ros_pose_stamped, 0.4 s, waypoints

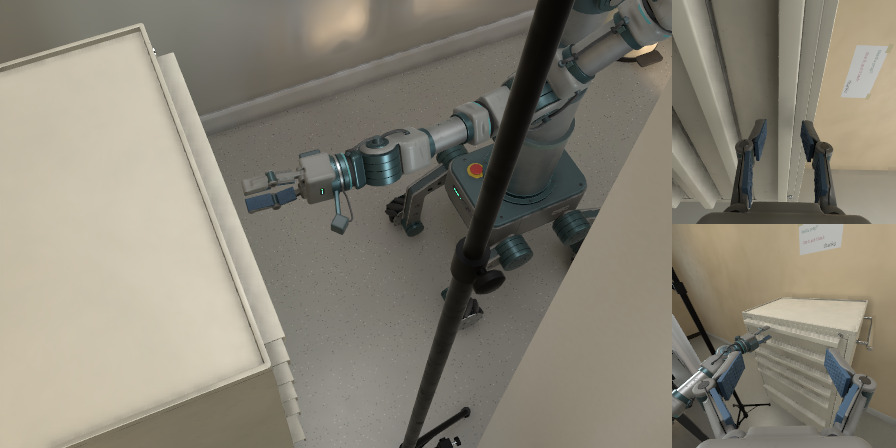R 473 -161 249, 82 57 -7, 57 -82 -6, 96. L 751 156 75, 99 -12 0, 0 -1 100, 44. Camera 867 767 1080, -19 -44 -88, -91 41 -1
right_pose: {position: {x: 0.4730, y: -0.1612, z: 0.2489}, orientation: {x: -0.705, y: -0.197, z: -0.643, w: 0.225}}
right_gripper: {position: 0.0960}
left_pose: {position: {x: 0.7513, y: 0.1563, z: 0.0748}, orientation: {x: 0.532, y: 0.466, z: 0.472, w: 0.527}}
left_gripper: {position: 0.0441}

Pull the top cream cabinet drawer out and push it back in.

right_pose: {position: {x: 0.4733, y: -0.1611, z: 0.2487}, orientation: {x: -0.705, y: -0.198, z: -0.644, w: 0.225}}
left_pose: {position: {x: 0.7964, y: 0.1513, z: 0.0765}, orientation: {x: 0.532, y: 0.466, z: 0.472, w: 0.526}}
left_gripper: {position: 0.0420}
